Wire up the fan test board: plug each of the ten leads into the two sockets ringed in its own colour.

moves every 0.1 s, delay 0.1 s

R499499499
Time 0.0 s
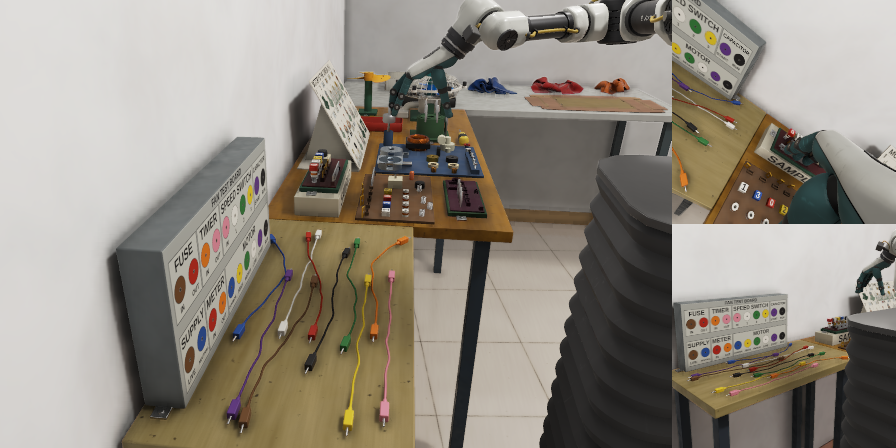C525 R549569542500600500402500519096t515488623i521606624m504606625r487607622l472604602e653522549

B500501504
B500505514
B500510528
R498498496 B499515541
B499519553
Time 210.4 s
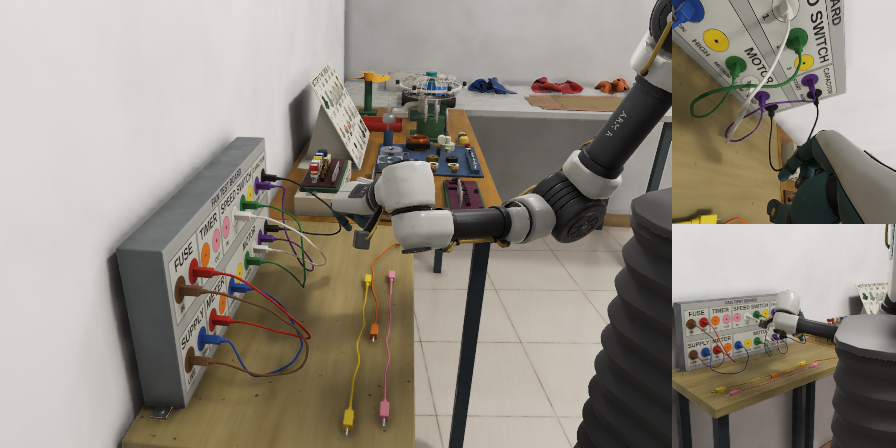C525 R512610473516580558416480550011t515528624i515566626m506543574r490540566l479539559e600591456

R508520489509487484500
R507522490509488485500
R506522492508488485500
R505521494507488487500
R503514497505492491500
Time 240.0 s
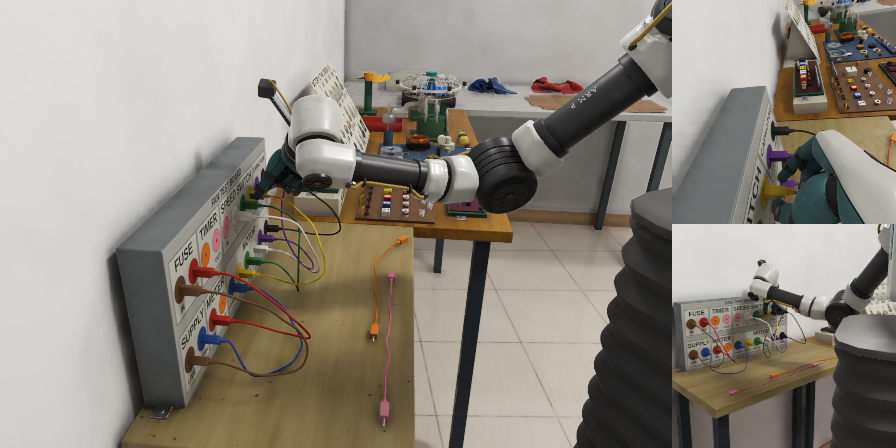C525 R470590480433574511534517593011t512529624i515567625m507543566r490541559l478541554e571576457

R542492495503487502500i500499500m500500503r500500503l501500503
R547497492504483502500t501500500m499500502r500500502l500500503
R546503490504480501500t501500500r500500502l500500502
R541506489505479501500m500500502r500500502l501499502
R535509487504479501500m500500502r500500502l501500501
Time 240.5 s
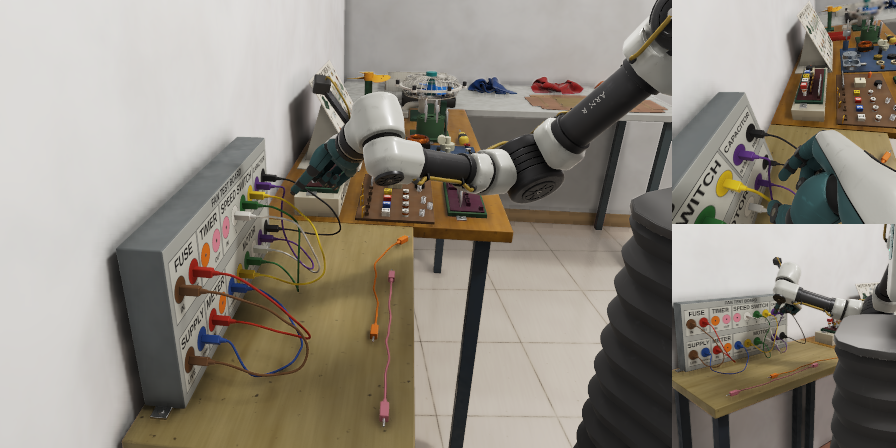C525 R489588477431572499510512599012t514528624i515567625m506543571r490540564l478540558e593576480

R532513485504478500500m500500502r500500502l500500501
R528516484503478500500m500500502
R525520483503478500500m500501502
R522523483502479500500
R519524484502479500500
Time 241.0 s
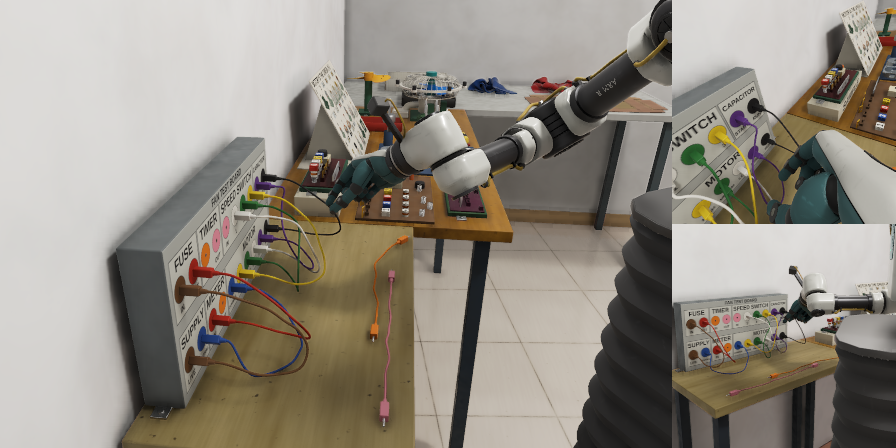C525 R503596469434572479476506597012t515528624i515567625m506543574r490540566l478539560e608561500

R516524486502479500500
R515525487502478499500
R513525488502478499500
R511524488502478499500
R509522489501479499500
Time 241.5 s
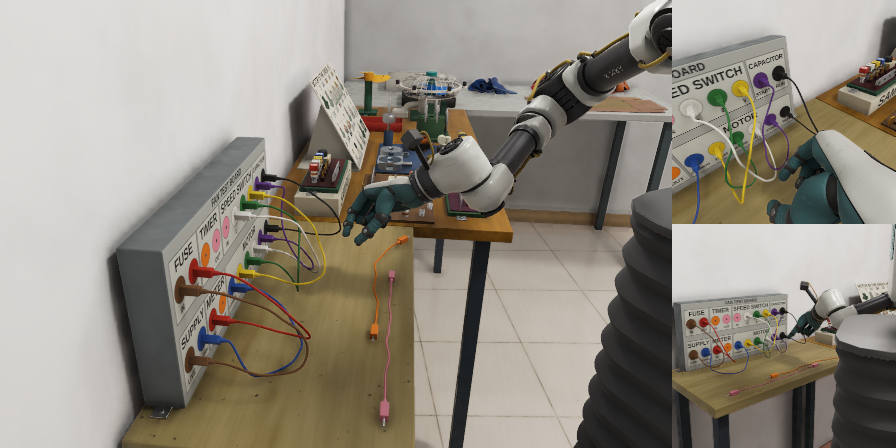C525 R511608463445573460444503583012t515528624i515566625m506543574r490540566l478539560e612550507

R507520489501479499500
R507518489501479499500
R507517488501478499500
R509515486500478499500
R511514484500478500500
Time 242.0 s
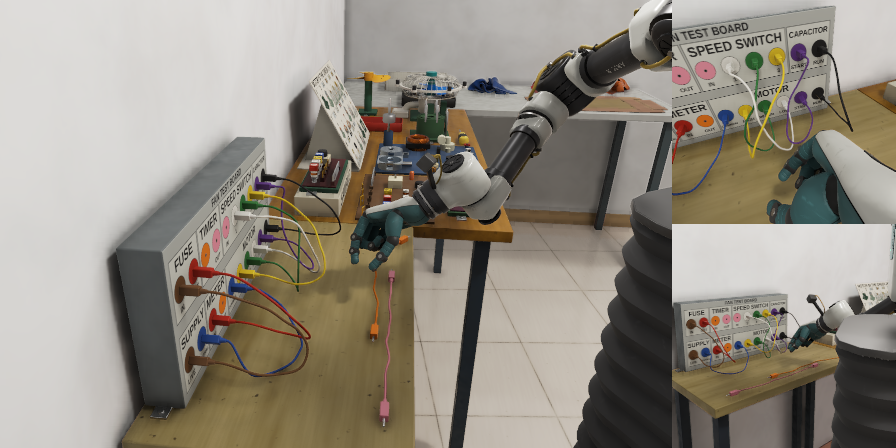C525 R515617457463575445420503559012t515528624i515566625m506543574r490540566l478539560e613547509

R512513483500479500500
R510511483500480500500
R506506484499483501500
R502502486498486502500
R499500488498488502500
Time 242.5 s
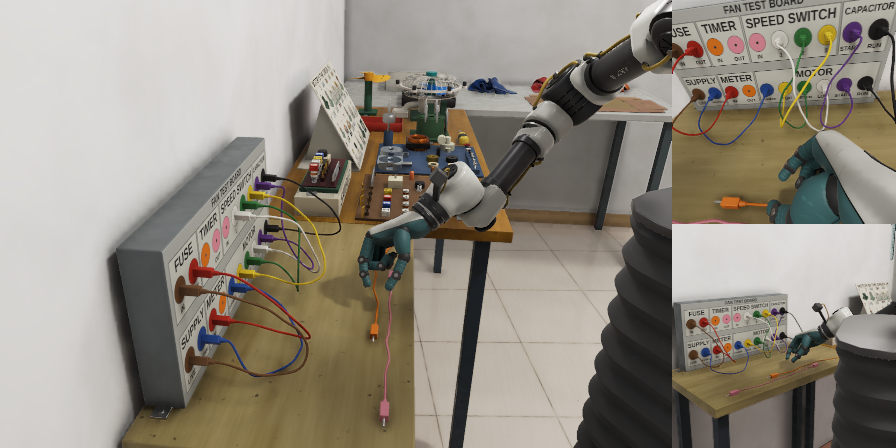C525 R521623450481574436405503531012t515528624i515566625m506543574r490540566l478539560e617554506

R499501488498490502500
R500502487498491503500
R502503487498493503500
R502501490499495502500
hold
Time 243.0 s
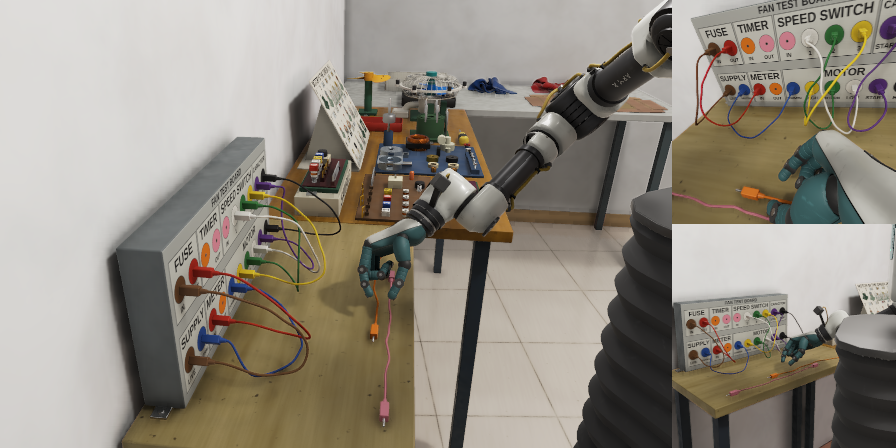C525 R521624444488571430401500517012t515528624i515566625m506543574r490540566l478539560e619559503

hold
hold
hold
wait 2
R499499499
hold
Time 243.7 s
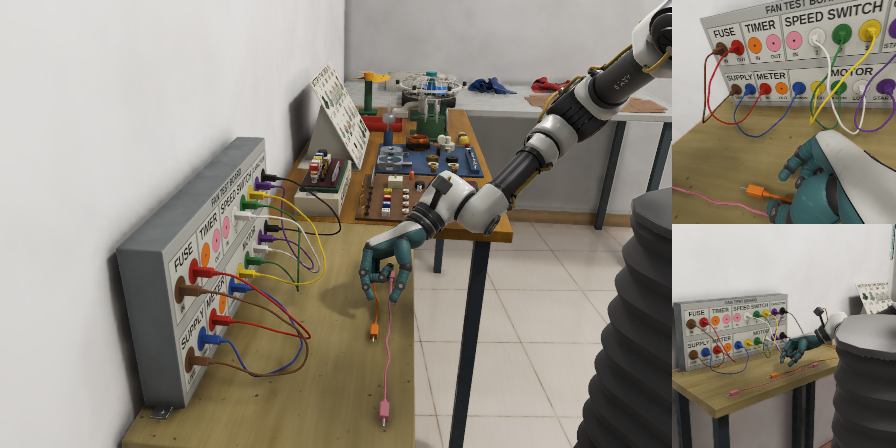C525 R521624444489571430401499516012t515528624i515566625m506543574r490540566l478539560e618559503

hold
hold
R495504487
R490509474
R488513467
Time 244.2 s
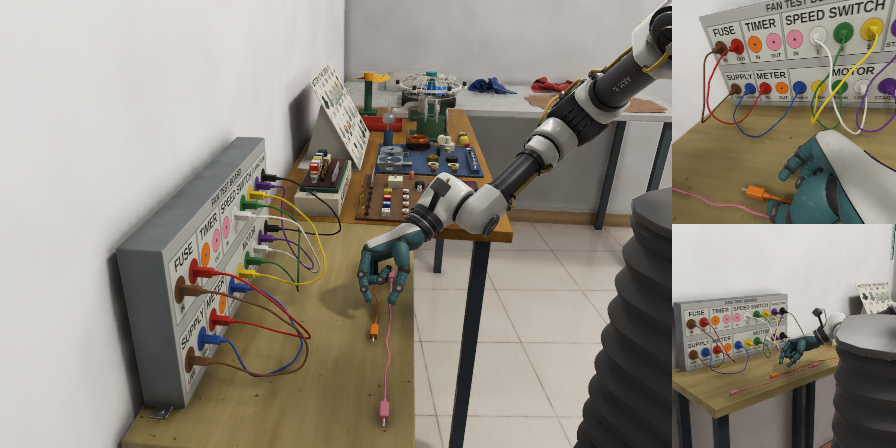C525 R519626440488571430401499516012t515528624i515566625m506543574r490540566l478539560e619565498

R492514474500499499500
R496514486
R499513495
R499510499
R500505499
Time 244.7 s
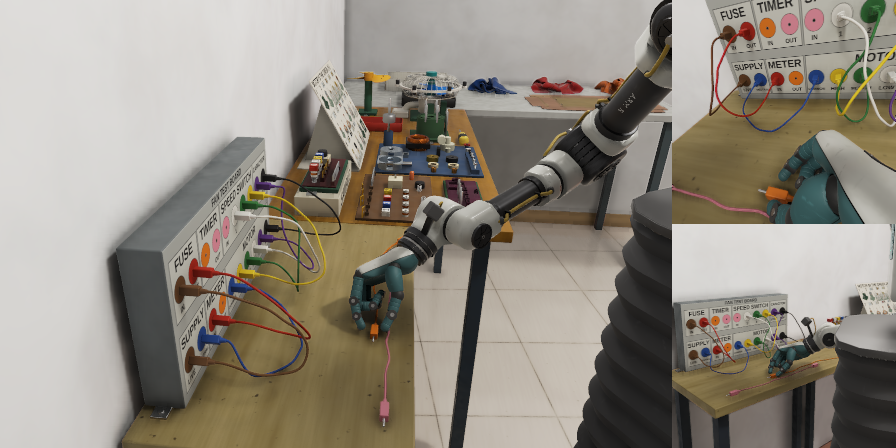C525 R517632434490571430401500515012t515528624i515566625m506543574r490540566l478539560e620576488

hold
hold
R500499499t499505500i500496500
hold
Rt499505500i500495500
Rt499505500i500495500
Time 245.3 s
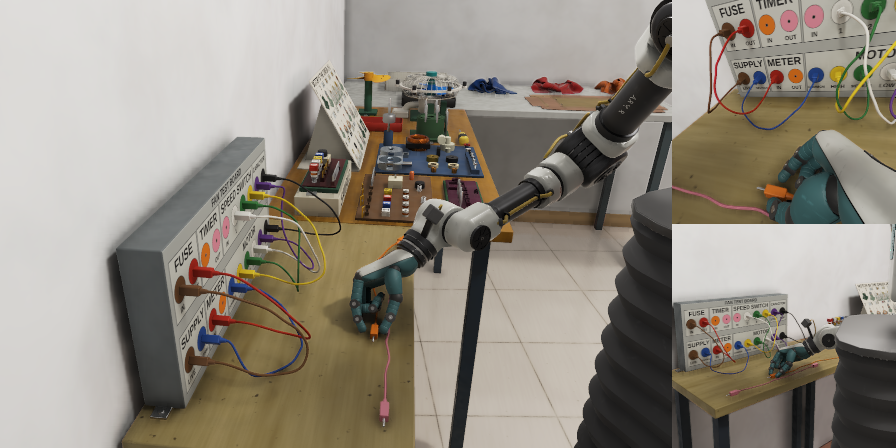C525 R517633433490571430401500515007t516531625i515563625m506543574r490540566l478539560e619576488

R500500499t499505500i500495500
Rt499505500i501495500
Rt499502499i500498499
Rt499506498i501495498m500500499r500500499l501500499
Rt499510497i501491497m500500497r500500497l501500497
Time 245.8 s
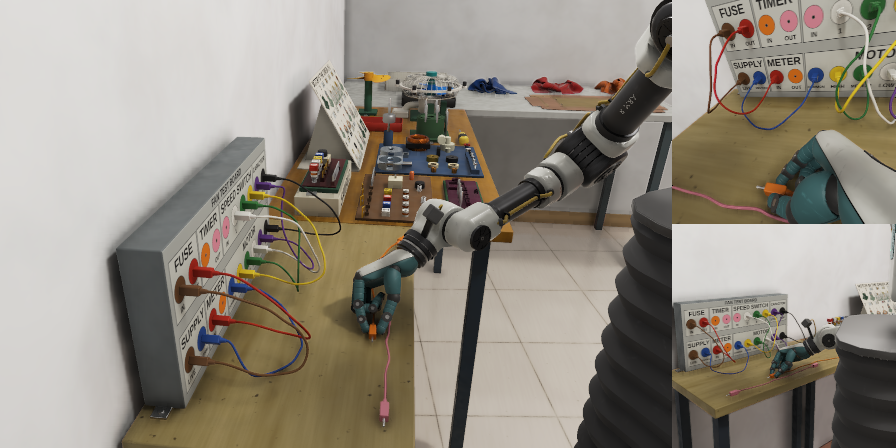C525 R517633434490571430401500515002t516535625i516559626m506543574r490540566l478539560e619576488

Rt500513496i502489497
R500495499500502500500m500500497r500500497l501500497
R500487499500504499500i502489496m500500497r500500497
R500479498499509498500t499510497i501490497m500500497r500500497l500500498
R499474497498513496500t500506498i501494498m500500497r500500497l500500498
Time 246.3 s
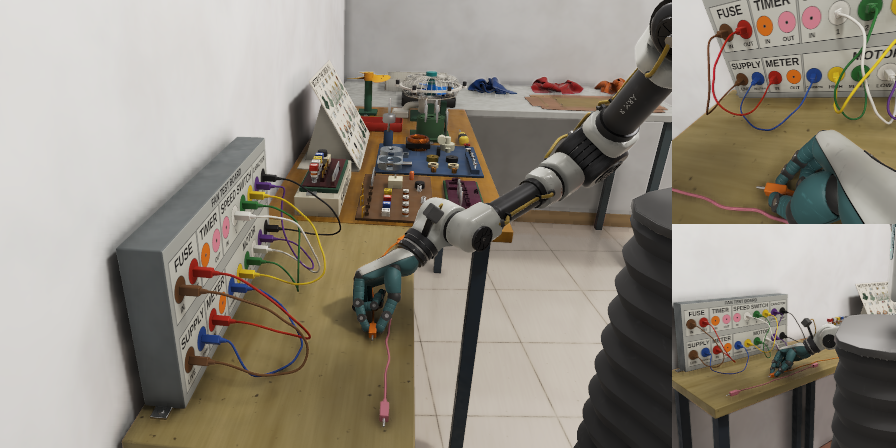C525 R516630434488571430402501518000t516536625i516558625m506544569r490540561l479539556e621575489

R498475496497518496500i501495498m500500497r500501498
R495478496496520497500l500501499
R492484496496522497500r499502499
R489487496496522497500t500505499
R488489495496522498500r499501500
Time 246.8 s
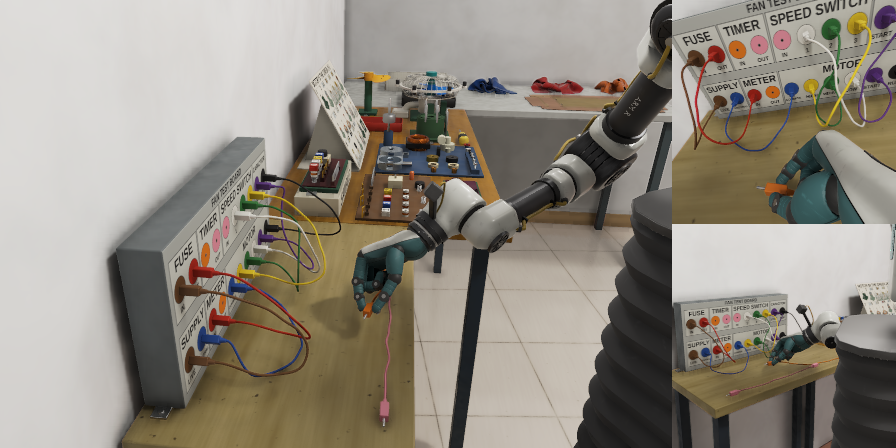C525 R514621433471568433412508546001t516536624i516559625m507544566r490541559l479540553e624580483

R488492495496522498500
R487493495495522498500t501506498m500500501r500500501
R486494496495522498500
R485494496496522498500
R484495496496522497500
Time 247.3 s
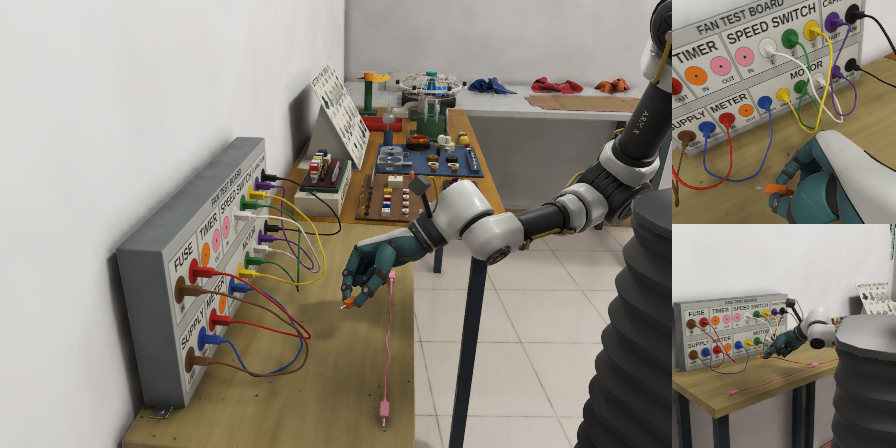C525 R507617432451565442434515573001t516535624i516559625m507544567r490542559l479541554e623590465

R482495495496522497500t501506498
R480496496496522497500
R478496496496522498500t501506499
R475496497496522497500
R472498497496522497500
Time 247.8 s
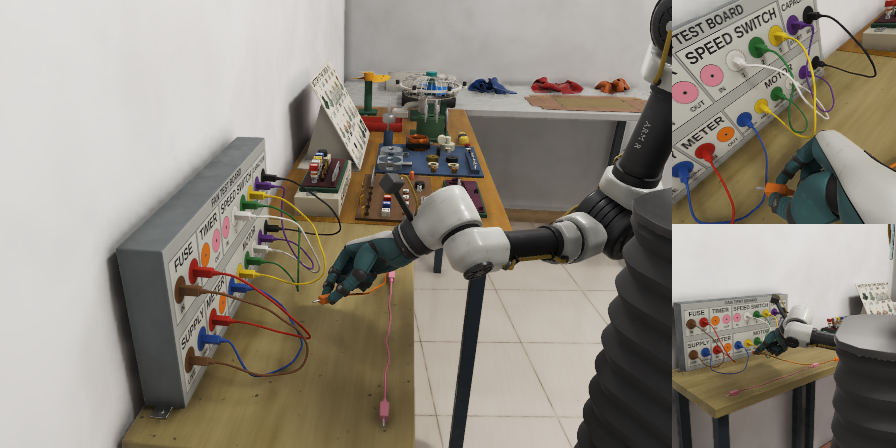C525 R497616431435563458464523590001t516535625i516559625m507544567r490542559l479540554e612595446

R469499497496522496500
R466503497496522496500
R462505497496521496500
R460507499496520496500
R461506500497517497500
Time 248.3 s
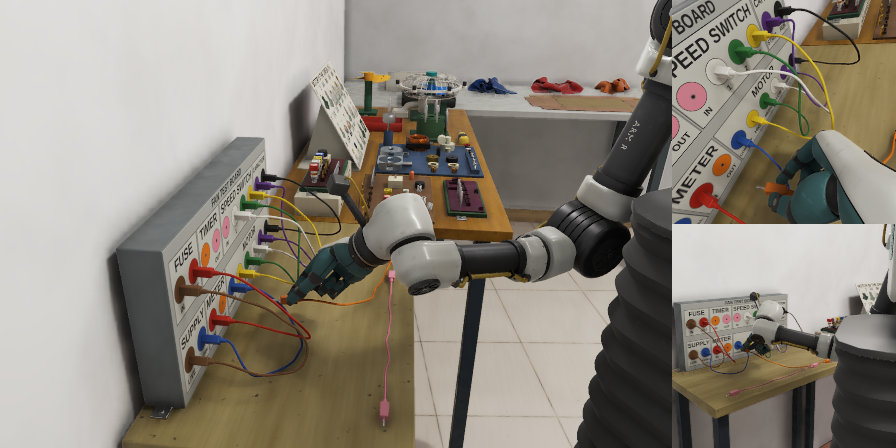C525 R481617431428565478499531595001t516536625i516559625m507544567r490542559l479540554e591591431

R467504501498513498500t502508497i501493498m500500499r500500499
R474502501498509498500t502509497i501492498m500501498l500501499
R484500502499505499500t501510497i501490497r500501498l500501498
R493498501t500505498i500493498m500500498
Rt500504499m500499500l501500500
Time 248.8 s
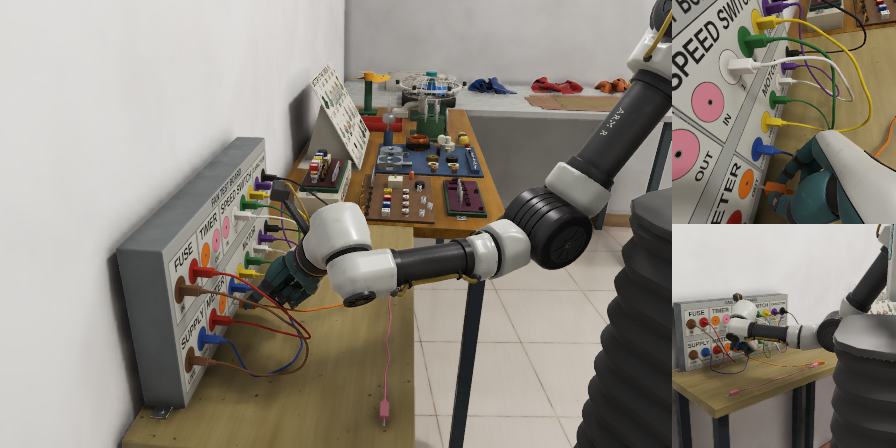C525 R467620432427567488516534593000t517536624i516559626m507545565r490542558l478541552e577584426

Ri501494499m500500501r500500501l501499501
Rt501506499
Rm500500501l500500501
hold
hold
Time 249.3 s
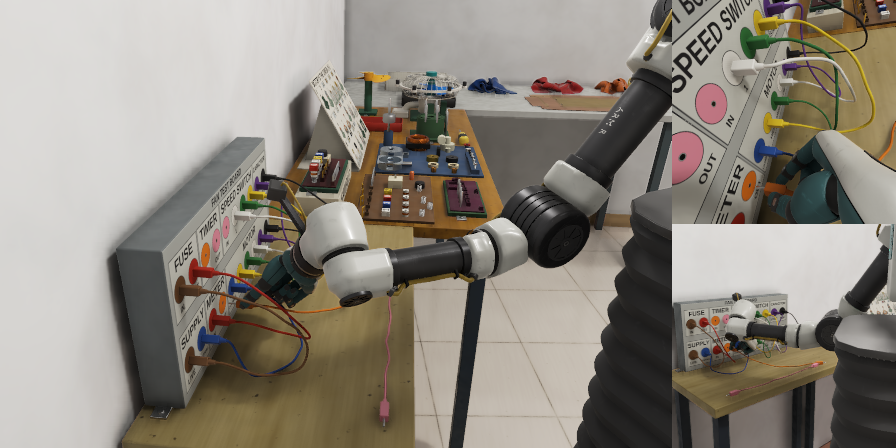C525 R467620432427567488516534593001t517536625i516559626m507544566r490542558l479541553e577584426

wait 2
R498498500
R496498500499499499500
R494498501
R495498501
R495498501
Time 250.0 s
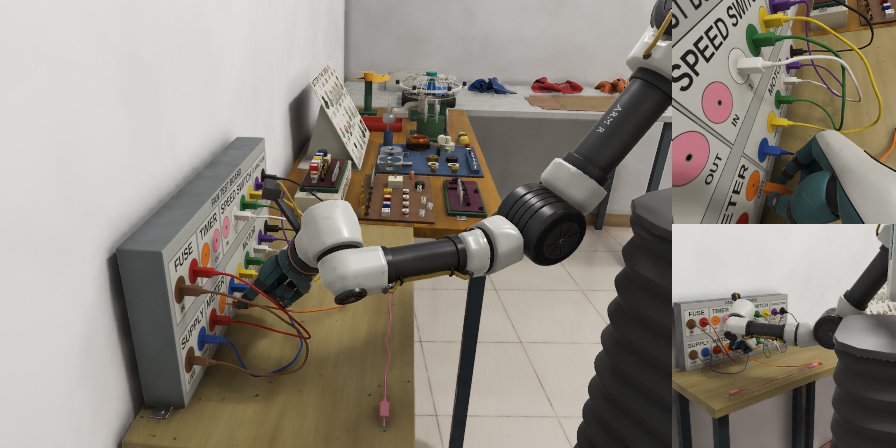C525 R465620433428568487516535593001t517536625i516559626m507544566r490542559l478541553e575583426

R495497500
R497498500
hold
Rt500506498i501492497
Rt500507498i501491497
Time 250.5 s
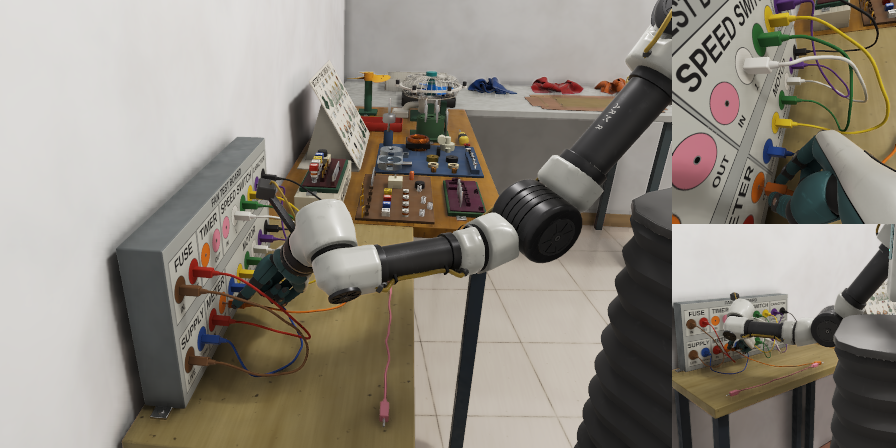C525 R464620433428568487516535593001t516536625i516559626m507544566r490542559l478541553e574582426

Rt501509497i502490496m500500498r500500499l500500499
Rt502516494i503484494m500500499
Rt504525489i505476489
R498497498500502500500t504529487i505472486m500501499r500500499
R496497498500504499500t503525489i505475488m500501498l500501499
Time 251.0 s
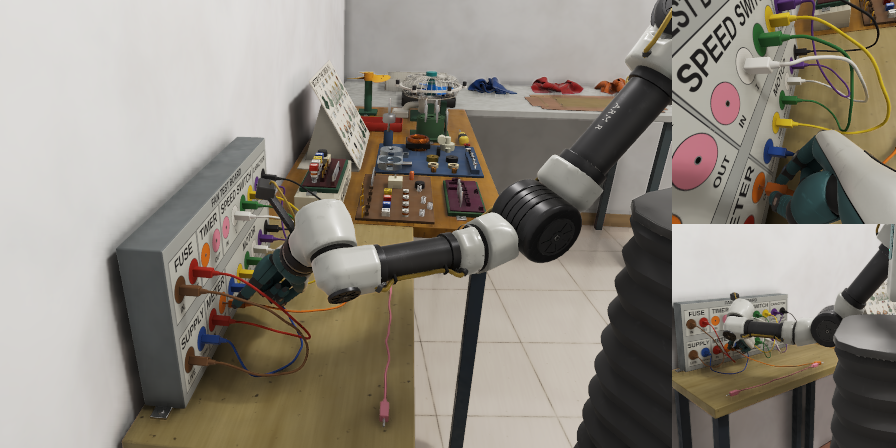C525 R464620433428568487516535592000t516537624i516558625m507544565r490542558l478541552e573582426

R493497497500506498500t504526488i506473487r500501498
R491497498500507498500t504527488i506472486
R490497497500508498500
R489497497500507498500
R488497497500507498500
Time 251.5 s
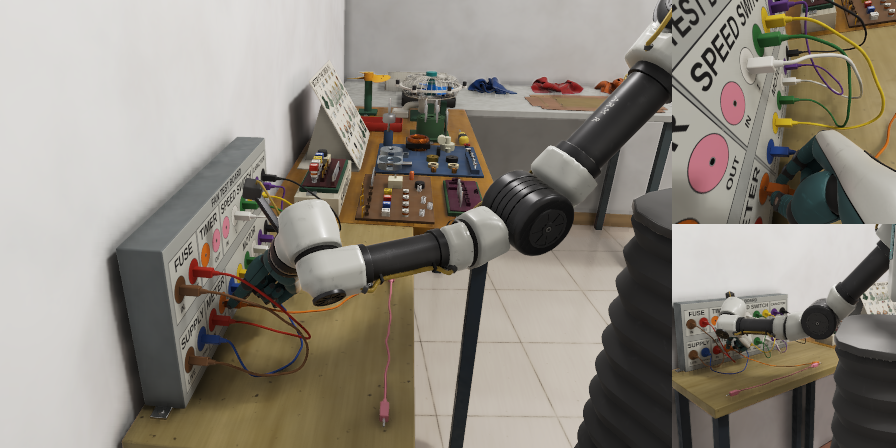C525 R461619433429571495528534590000t514538624i516558625m507545563r490543556l478542551e567576421

R487497497500506498500
R488497496500506499500
R487497496499505499500t506526488
R487498497499504500500
hold
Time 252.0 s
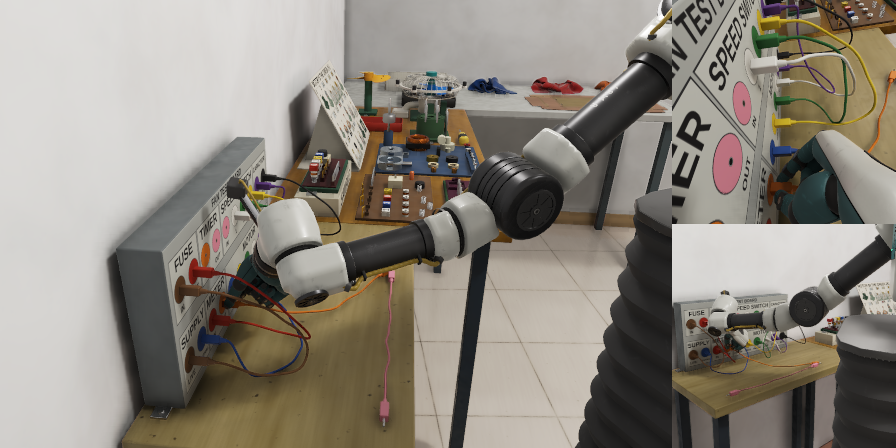C525 R459619432432573502538533586000t510542622i515561626m507545563r490543556l478542551e559568418

hold
R491499498500499501500
hold
hold
R499500499
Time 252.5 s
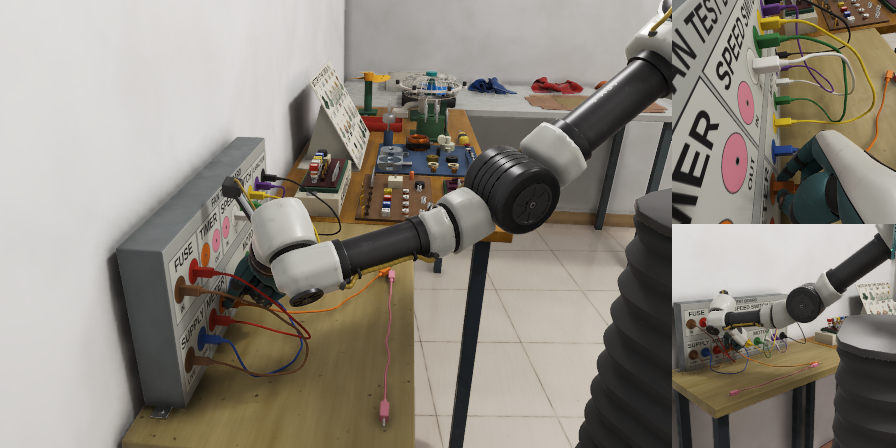C525 R459619432433574502539533586000t509543621i515562626m507545563r490543556l478542551e559567417

R507500500
R507501500
R506500499
Rt506522491i505473488m500500499
Rt506524489i506470486
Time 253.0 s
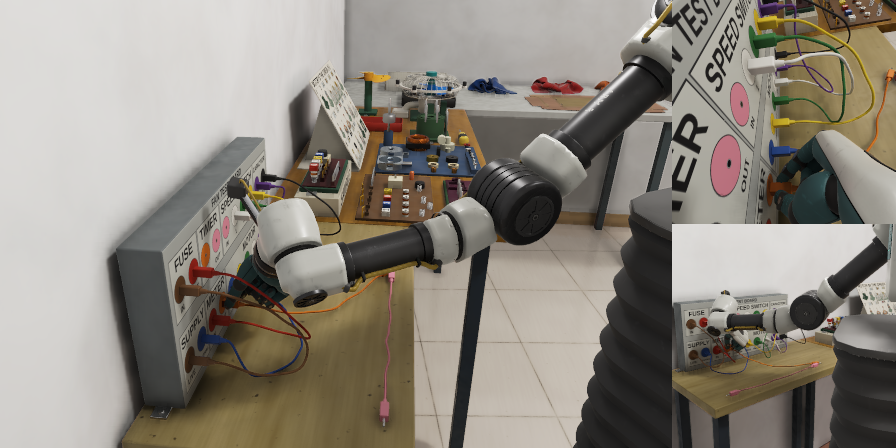C525 R460619433432573502537533587000t511540623i516560626m507545563r490543556l478542551e562571419

Rt506526488
R503499499t503514495i502485495
R502499499t500501500i500501500m500500501
Rt500498500i500502500
R503499499t500496500i499504500
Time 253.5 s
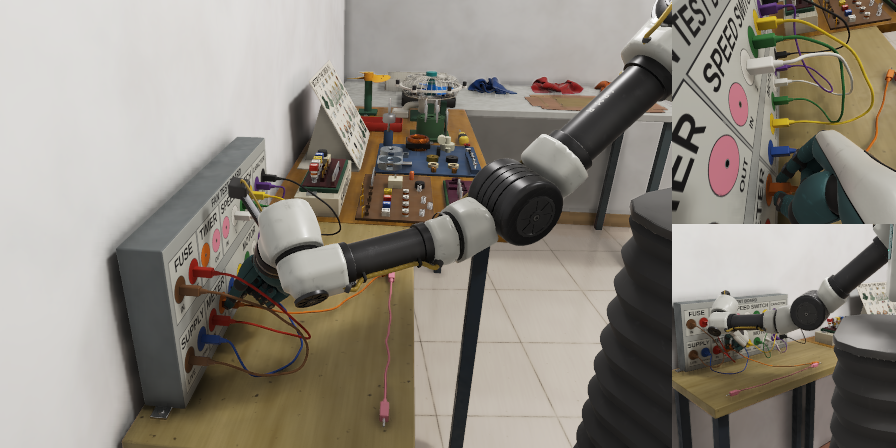C525 R460619432431573502537533587000t511539623i516562626m507545563r490543556l478542551e562571418

R507497499t501491500i499506499m500500502r500499502l500500501
R512492500501499499500t502491501m500501504r500497503l501497503
R520486500503496497500t503493501i500501500m499500505r500499505l500499503
R530483500505493494500i500499500m500497505r500499503l501499505
R538484498507491491500m500497505r500500502l501499504
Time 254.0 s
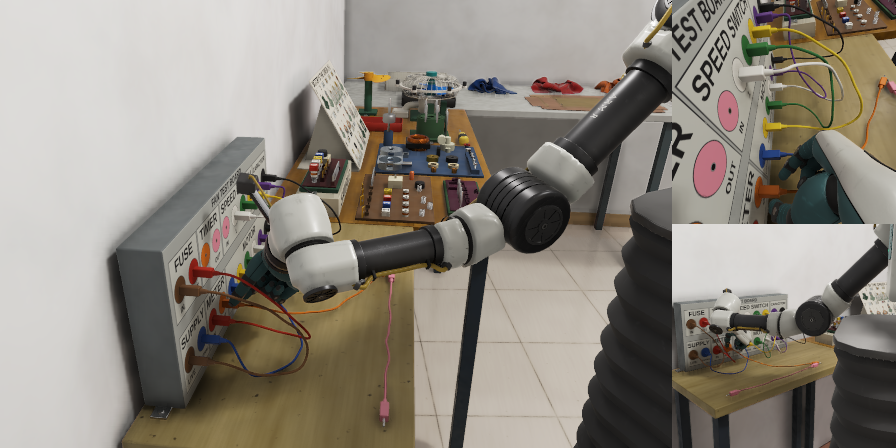C525 R467616432434575501535529589012t514528624i515567626m506544569r490541561l478540555e568577420

R542488498509489488500m500500505r500500502l501499504
R542492498511487487500t501500500r500500502l500500502
R539496501511486486500m500500502r500500502l500500502
R535498504511487486500m500500501r500500502
R532499507510487486500r500500502
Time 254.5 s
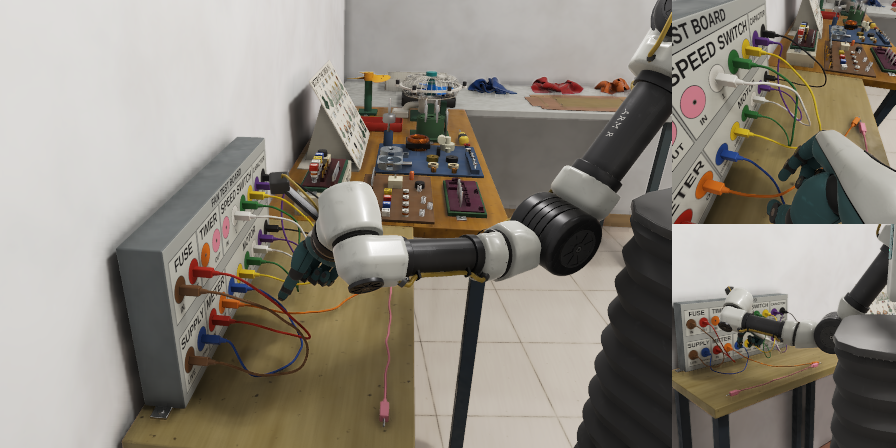C525 R486613432451587502520509598012t515528624i515566625m507543574r490541564l479539560e581586422

R531501509510486485500r500500502
R529502511510486485500
R526503513510487485500r500499501
R524503515510487485500
R522504517509487485500
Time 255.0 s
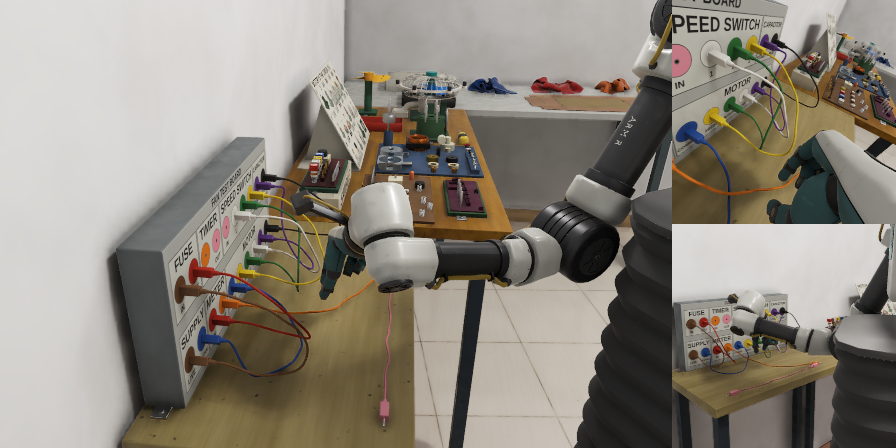C525 R499615438473596508498491600012t515528624i515566625m507543574r490540566l479539560e589590426

R521505518509487485500
R519505519509487485500
R518505520509487484500
R516505522509487484500
R514504522509488484500
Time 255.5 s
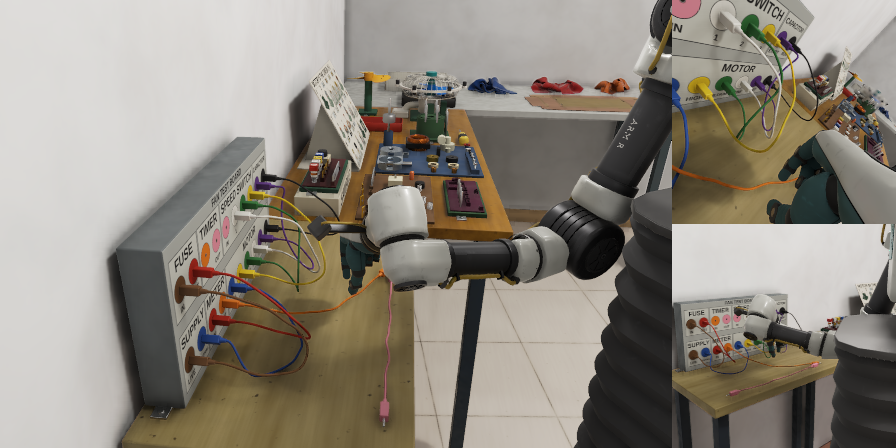C525 R509618448495598518473481594012t515528624i515566625m507543574r490540566l479539560e594593433

R513504523509488483500
R512502523509489483500
R511501524508489483500
R510500525508489483500
R510499525508489482500
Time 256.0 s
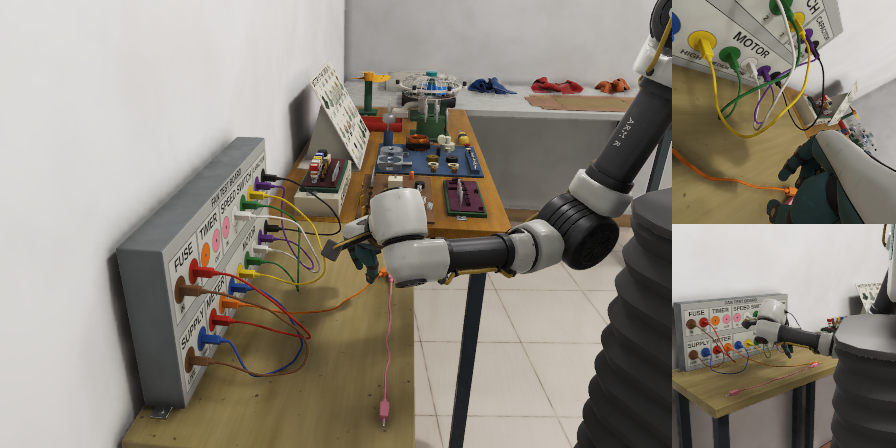C525 R515620460517593532451480585012t515528624i515566625m507543574r490540566l479539560e596593442

R510499525508490481500
R509497524508490482500
R509497523507490482500
R510498522507490482500
R510500520507491481500
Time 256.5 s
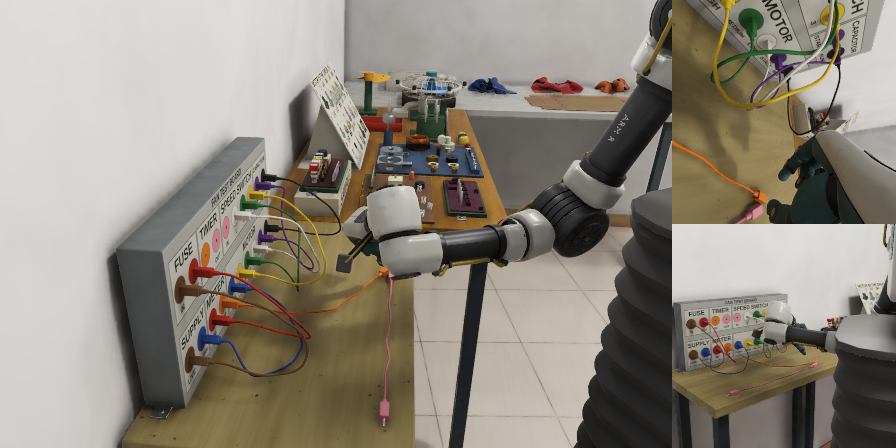C525 R520619472537580547432489573012t515528624i515566625m507543574r490540566l479539560e596591450

R508504517508490481500
R506509512508490482500
R505510507506491487500
R503506503503495493500
hold
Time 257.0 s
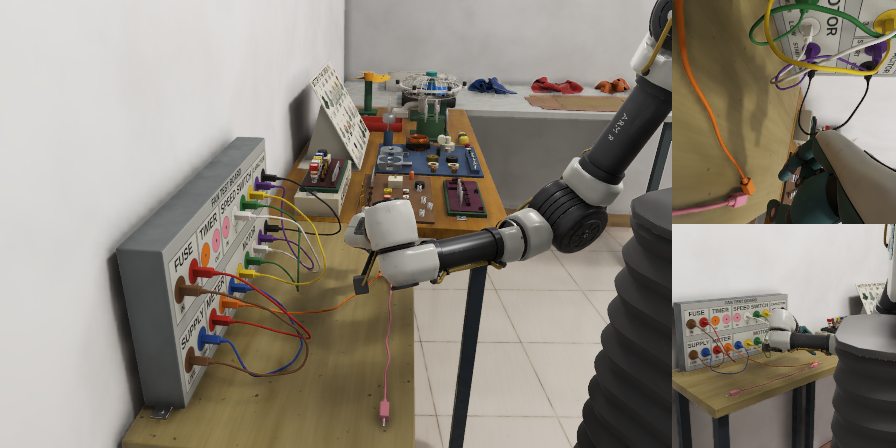C525 R523622478548564560422500562012t515528624i515566625m507543574r490540566l479539560e597591451

hold
hold
R491514494
R483527491
R484530491
R491519496
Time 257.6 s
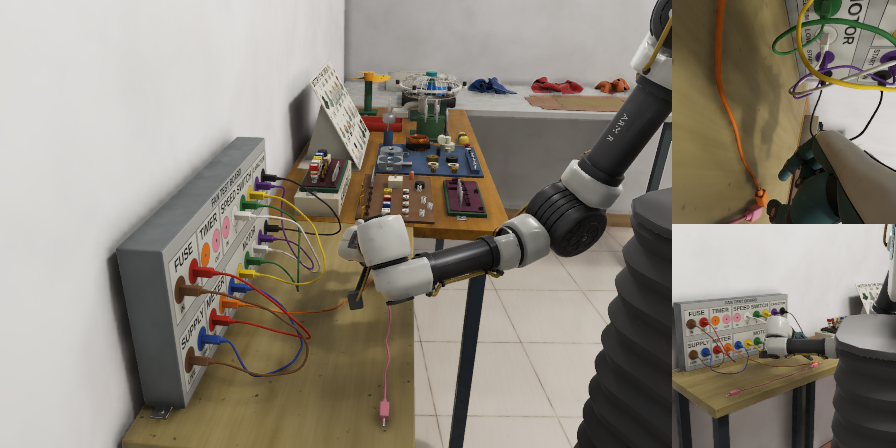C525 R519630476548564560422500562012t515528624i515566625m507543574r490540566l479539560e593591446

R496509501
R495501504500499501500
R492498507
R491498507
R494497504
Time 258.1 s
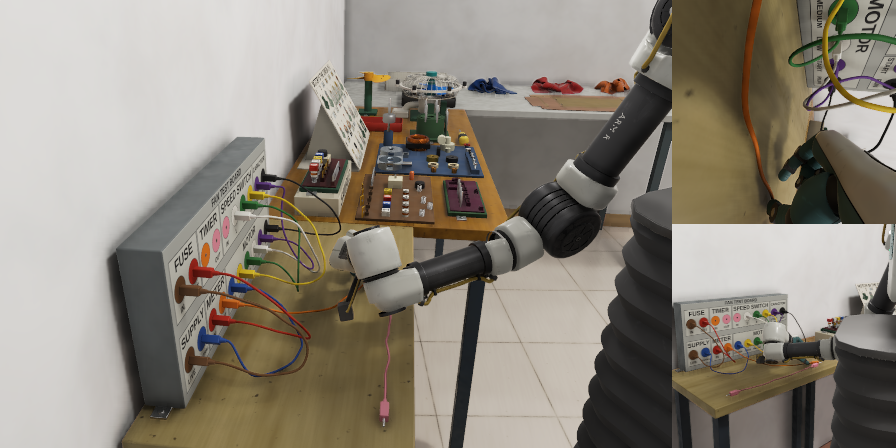C525 R515633478547564560421500562012t515528624i515566625m507543574r490540566l479539560e590590446

R499494500
R502489499
R503484500
R506480502
R510478505
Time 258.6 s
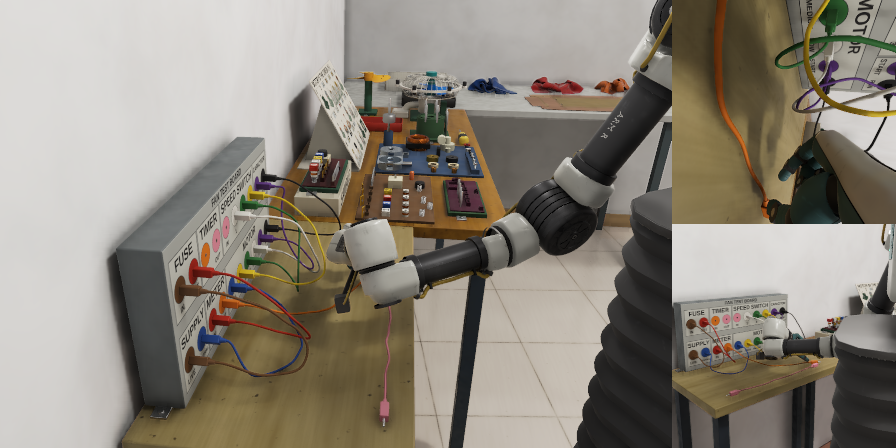C525 R516628478547565560421500562012t515528624i515566625m507543574r490540566l479539560e591590447

R513481506
R514485507
R510491504
hold
R501498499
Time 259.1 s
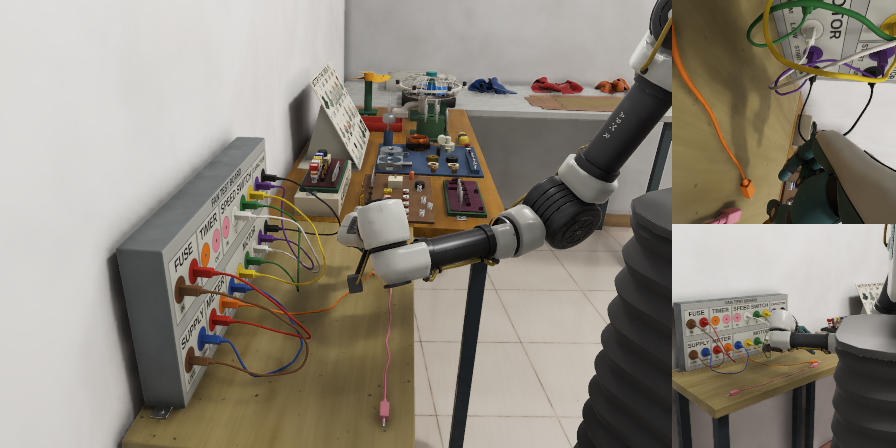C525 R520622481547565560421500561012t515528624i515566625m507543574r490540566l479539560e595590453

hold
hold
hold
R502508503500504500500
R503517506500507500500
R503522506
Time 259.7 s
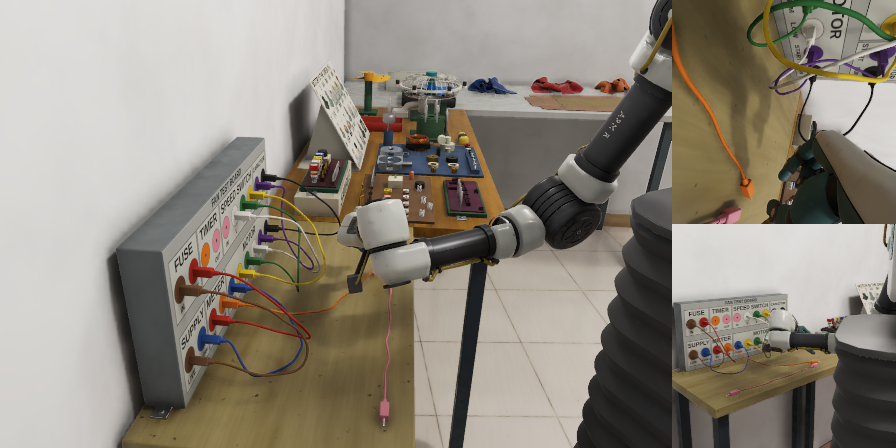C525 R520624482549564559423500564012t515528624i515566625m507543574r490540566l479539560e594590452

R502519503
R501514500
R501510499
R501506499
hold
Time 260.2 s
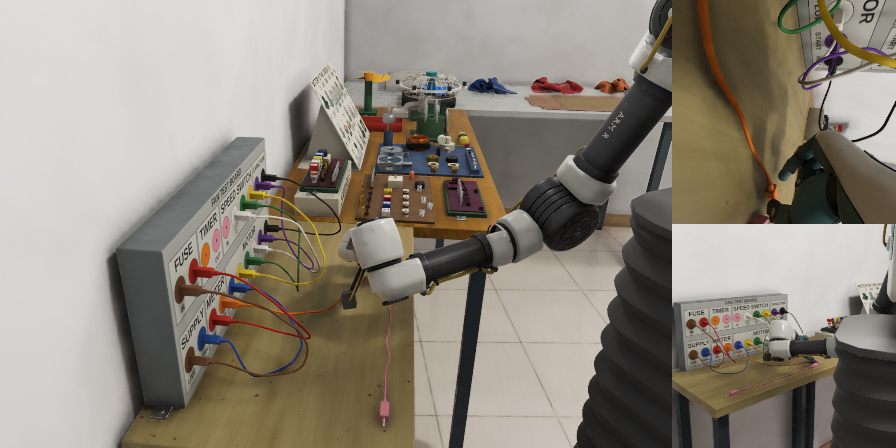C525 R521632483551564557425500566012t515528624i515566625m507543574r490540566l479539560e593590450

hold
hold
R501498500t500504500i500495500
hold
Rt500504500i500495500
Rt500504500i500495500
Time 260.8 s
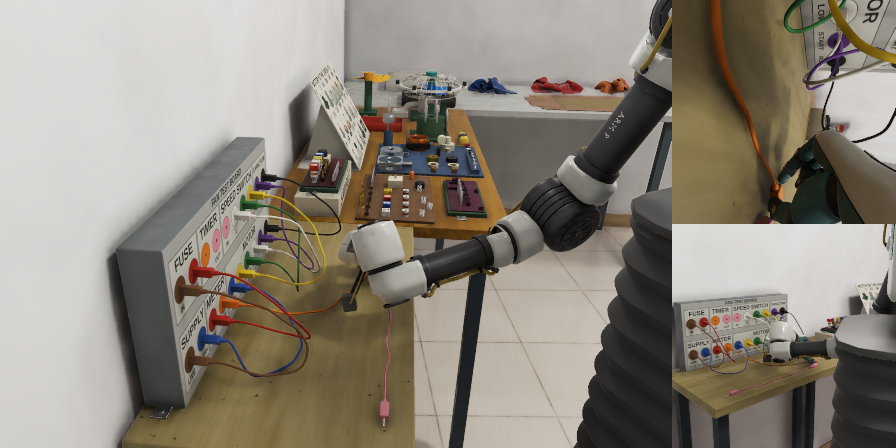C525 R521633483551564557425500566006t515532624i515562626m507543574r490540566l479539560e593590451

Rt500504500i501495500
Rt500504500i501494500
Rt500500499i500497499
Rt501504499i501494498r500500499l500500499
Rt501509497i502491496m500500497r500500497l501500497
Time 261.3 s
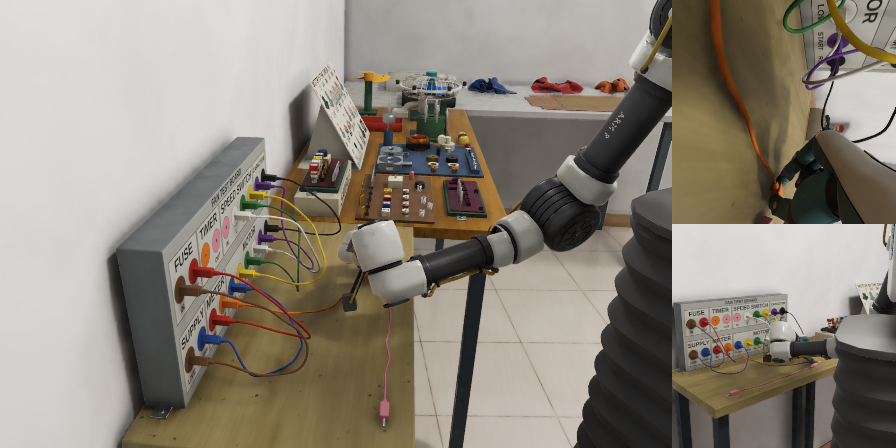C525 R521633483551564557425500566002t515533624i516558626m507544574r490540566l479539560e593590451

Rt501507498i501494498
R501495499500499500500t500505499i500496499m500500497r500500497l501500497
R501488499500495500500t500504499m500500497r500500497
R501478498501490499500m500500497l500501498
R503470496501484498500m500500497r500501498
